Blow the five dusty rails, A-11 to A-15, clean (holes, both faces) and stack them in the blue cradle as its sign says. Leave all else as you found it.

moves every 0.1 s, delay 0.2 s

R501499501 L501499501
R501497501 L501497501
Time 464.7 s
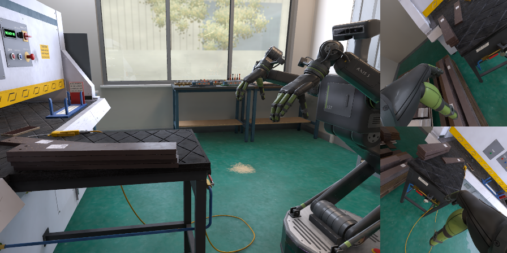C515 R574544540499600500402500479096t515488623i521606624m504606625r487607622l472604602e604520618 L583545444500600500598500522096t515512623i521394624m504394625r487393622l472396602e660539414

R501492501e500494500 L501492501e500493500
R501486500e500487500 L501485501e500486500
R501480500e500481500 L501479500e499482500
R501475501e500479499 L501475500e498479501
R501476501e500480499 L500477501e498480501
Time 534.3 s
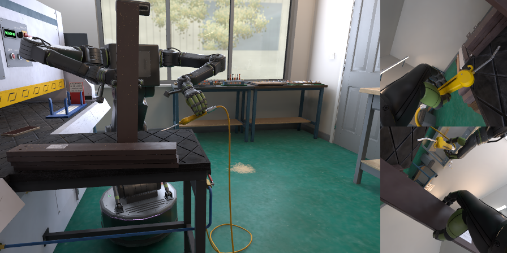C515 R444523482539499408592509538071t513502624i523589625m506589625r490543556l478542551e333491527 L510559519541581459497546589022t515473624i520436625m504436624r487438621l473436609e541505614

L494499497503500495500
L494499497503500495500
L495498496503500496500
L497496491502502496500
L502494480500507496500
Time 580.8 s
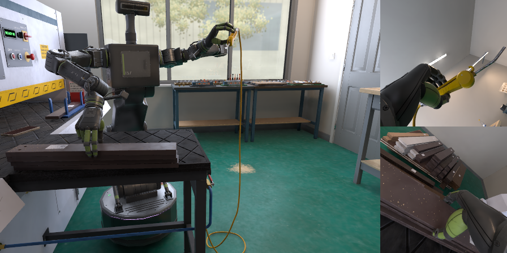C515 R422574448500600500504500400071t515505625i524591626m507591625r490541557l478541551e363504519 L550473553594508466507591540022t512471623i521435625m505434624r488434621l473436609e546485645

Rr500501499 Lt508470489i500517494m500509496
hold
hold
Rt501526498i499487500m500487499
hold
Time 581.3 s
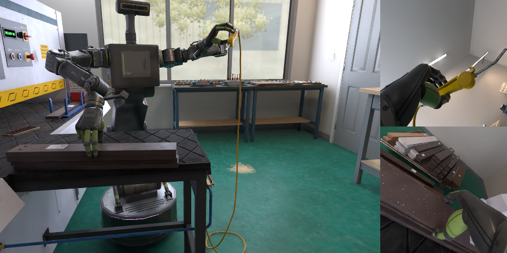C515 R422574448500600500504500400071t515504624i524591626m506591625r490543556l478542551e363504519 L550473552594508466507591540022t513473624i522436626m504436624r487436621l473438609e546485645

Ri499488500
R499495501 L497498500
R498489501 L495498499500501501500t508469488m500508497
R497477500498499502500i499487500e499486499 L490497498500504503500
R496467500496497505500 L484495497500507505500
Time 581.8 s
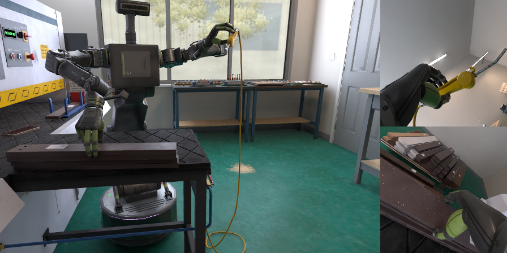C515 R422573449500600501504501400071t515504624i524591625m506591625r490543556l478542551e362503519 L550473552593508465507591540022t513473624i522437626m504436624r487436621l473438609e546485645

R494459500494495508500 L478494496501509508500
R491457500492494511500 L474494494502512510500
R491456500491493513500 L470493492501514511500
R491459501491492514500e498478502 L469493492501514511500
R494461503491492514500e500478503 L468494491502514512500t509469488i498517494e498489495
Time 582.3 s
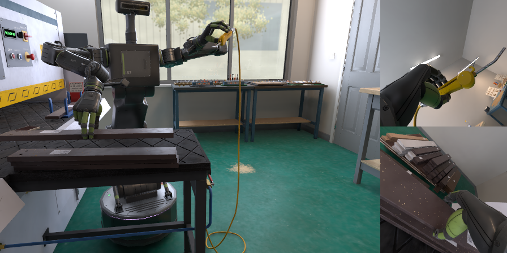C515 R419555448486598490512491401071t515504624i524591625m506591626r490543556l478542551e359492520 L540472549584521451501591542022t514473624i522436626m504436624r488436621l473438609e546482644

R496462505490493515500e500480503 L468493491502514512500e497489495
R498464507490493514500e501482503 L469493491501514512500e498491495
R499464508491492514500e501482503 L468494491502515512500e498493495
R501465509491492514500e502482504 L469493491502515512500e498493495
R504467512491492514500t500528497i499486500m500486498e504483504 L470493491501514512500e498494494
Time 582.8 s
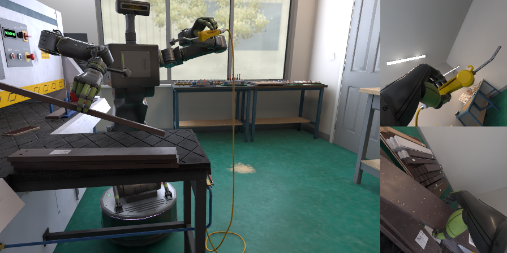C515 R416536449464588469530480407071t515504624i524591625m507591626r490543556l478542551e358481522 L523470542562540432493589546022t515473624i520436626m504437624r488437621l473438609e545477642

R505468514490492515500t500529497e505484504 L470493491501514512500e498494493
R506469515490492515500e506484504 L471494491501514512500e498495493
R507472517490493515500t499528497i499487500m499487498e507485504 L472494492501513511500
R509473519490493514500t499527497e508484505 L473494492501512511500
R511476522490492514500e509485505 L475494492501512510500
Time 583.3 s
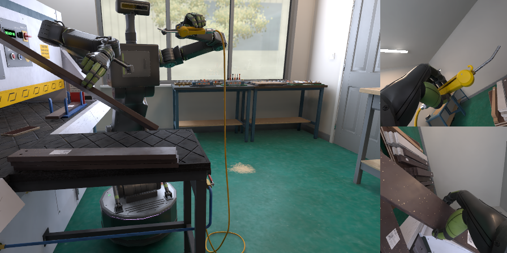C515 R418519454448568449549475417071t516504624i524590626m507590625r490543556l478542551e359473524 L506468536531553421488585552022t515473624i520436626m504437624r488437621l473438609e544474639

R511478523490492515500e510486505 L476495493501512510500
R512483525490492515500t499525498i499488500m500488499e512487504 L477496493501511509500
R512485526491492515500i499489500m500489499e513488504 L479495494501509508500
R513490527491492514500t498524498e515489504 L481496495501508507500
R513494529490492514500t498523499e518491504 L483496495501507506500
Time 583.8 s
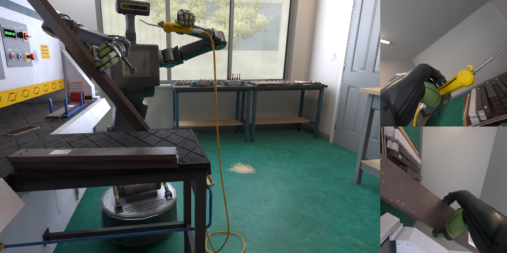C515 R424507465442542430568477430071t516504624i524590625m507590625r490543556l478542551e364465527 L492466532504558419485581557022t515473624i520436626m504437624r488437621l473438609e543473635

R513498531490493515500e521493503 L486496496501506505500
R513503532490493515500m499490499e524496503 L489497497500505505500t506469488
R513511533490492514500t498525498m499489499e528500502 L493498499500503503500
R512518534490492514500t499529497i498487500m499487498e532504501 L495498500500502502500
R511523532491493514500t499530497m499486498e535509501
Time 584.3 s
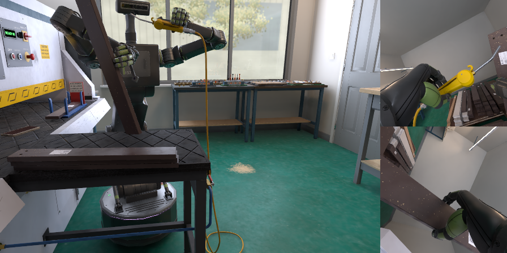C515 R432506481446512417582486445071t516504624i524590625m507590625r490543556l478542551e375462528 L485466529489559420484578560022t515473624i520436626m504437624r488437621l473438609e542474632

R510525530492494513500e536513501 L497498501
R507525523494495510500t498529497e528519498
R503522515496497506500e515525493
R500520508498498503500e506528491
R499516503e500526491
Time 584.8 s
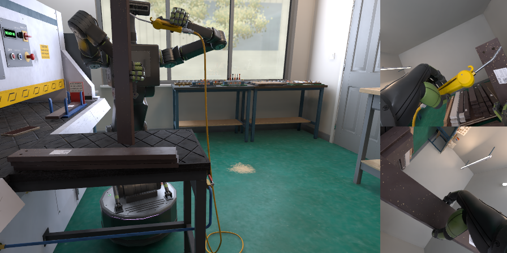C515 R439518495456488411590498456071t516504624i524590625m507590625r490543556l478542551e391470527 L484465529487559420484578561022t514473624i520436626m504437624r488437621l473438609e542474632

R498510501t498527497m500487498e500519495
R498506501e499510497
R498505500
Rt502525498i500487500m501487499
R497503499t503524498i501488500
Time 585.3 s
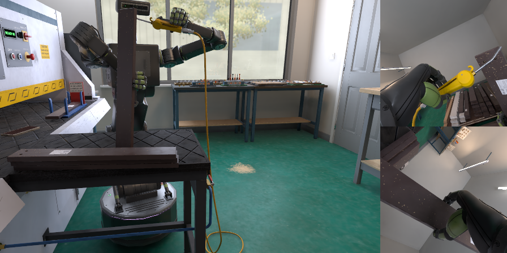C515 R439524497458486411590498457071t512504624i523591625m506591625r490543556l478542551e390478524 L484465529487559420484578560022t514473624i520436626m504437624r488437621l473438609e542473632

Rt504523499i501489500m500489499
hold
Rt504522499i500490500
L499498501501499500500
R498503500t505522499 L498498503501497499500
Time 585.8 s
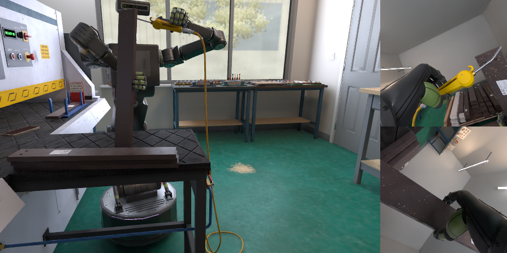C515 R439524497457486411590498457071t512504624i523590625m506591625r490543556l478542551e390478524 L484465529487559420484578561022t514473624i520436626m504437624r488437621l473438609e542474632

L498498506502493498500
L498498509504489497500
L498498511506486496500
R498504500 L498498512507485496500
L499498513507483495500
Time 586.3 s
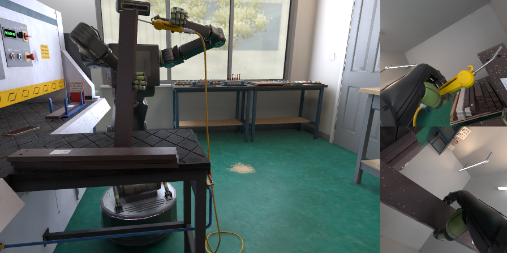C515 R439525497457486411590498457071t512504624i523590625m506591625r490543556l478542551e390478524 L485465533501564423478575562022t514473624i520436626m504437624r488437621l473438609e540468630

Rt506522499 L500499514507482495500
R497504499 L499499513507483495500
L499498513507483495500e480474490
R498505501t507522500 L500497512505485496500e481477492
L499497510504488496500
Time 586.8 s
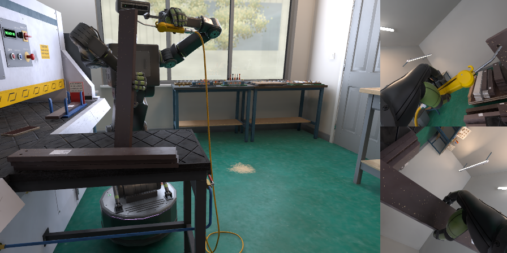C515 R439525496457485411590498457071t512504624i523590625m506591625r490543556l478542551e390478524 L486466540528572436465570562022t514473624i520436626m504437624r488437621l473438609e531455624

L499498506503492498500
Rt508525498i499488500m500488499 L499499503502495499500
Rt508530497i499486501m500485499
Rt508532496i499485500
Rm500484498
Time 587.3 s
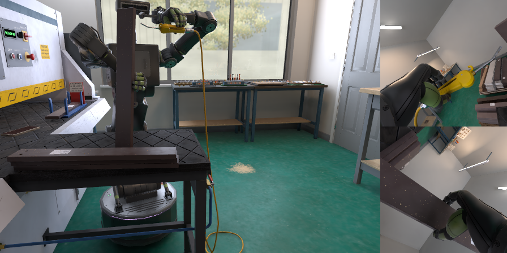C515 R439525496457485411590498457071t513504624i522591625m505591625r490543556l478542551e390478524 L487466543538573444459568561022t515473624i520436626m504437624r488437621l473438609e526450622

Ri500483500
Rt508529497i500484500 L498498500
hold
Rt508526498i500486500m501485498 L495498501
Rm501486498 L491498503
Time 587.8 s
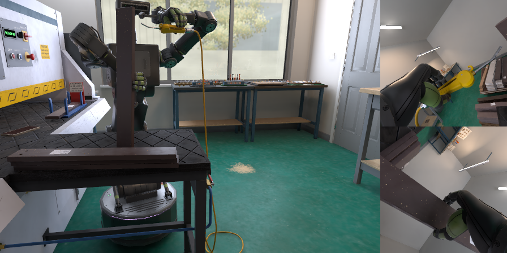C515 R439525496457485411590498457071t513505624i522591625m505591625r490543556l478542551e390478524 L487466543538573444459568561022t514473624i520436626m504437624r488437621l473438609e526450622

Rt508525498 L486498505
Ri500487500 L483498506t508470488i500518493r500501500
L484499506e489490497
Rt507524498 L487499504e490489501
L493498503
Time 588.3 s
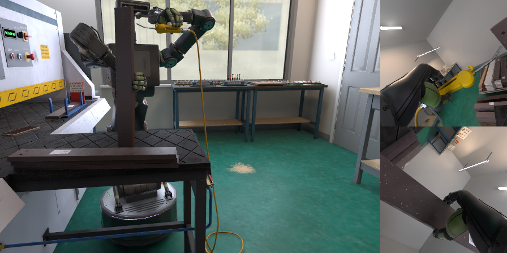C515 R439525496457485411590498457071t514505624i522591625m506591625r490543556l478542551e390478524 L481466546538573443459568561021t515473624i521436626m504437624r488437621l473438609e522447620

Rm500487498 L497498501
hold
R499504502
Rt506523499i500488501m500488499
hold
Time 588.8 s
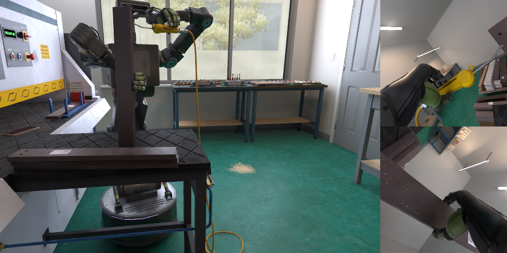C515 R439525496457485411590498457071t514504624i522591625m505591625r490543556l478542551e390478524 L480466546538573444459568561021t515473624i522436625m504437624r488437621l473438609e521445620

L498499501500501500500
Rt505526498i500486500m500486499 L498499500500502500500
Rt505531497i500484500m500484498 L498501498499505501500
Rt505535495i500482499m500482497 L497504495498508502500
L497506494497511502500
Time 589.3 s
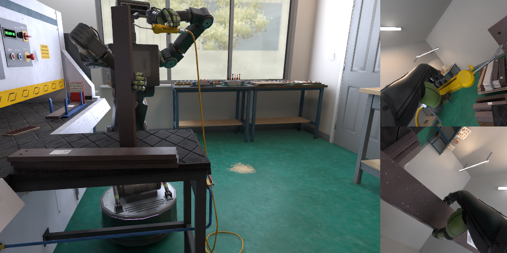C515 R439525496458486411590498457071t515504625i522591626m505591626r490543556l478542551e390478524 L479466545536573442462568562021t515473624i522436625m504437624r488437621l473438609e522447621

L497506493497512502500
Rt505533496i500484500m501483498 L498504494498510502500
Rt504531496m501484498 L498502496499507501500
Rt504530497i500486500m501485498 L497501498
Rt504528497m500486498
